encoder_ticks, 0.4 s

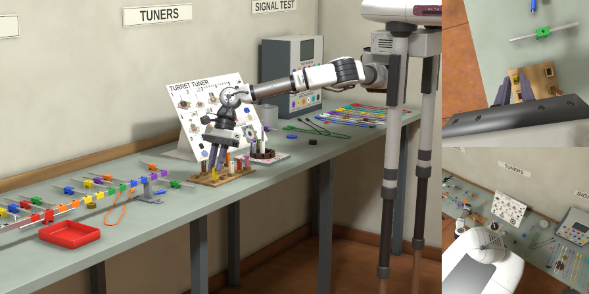R joints -100 102 109 72 92 65 -65, 497 652 61, 1 37 -93, 100 0 1, 20. Torso joints 564. Base. Camera -793 2336 659, 58 -78 -24, -80 -60 -1
914,3208,3294,2869,3098,2784,1304,20,564,0,0,2048

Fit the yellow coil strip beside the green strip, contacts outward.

916,3208,3294,2867,3096,2787,1307,7,564,0,0,2048
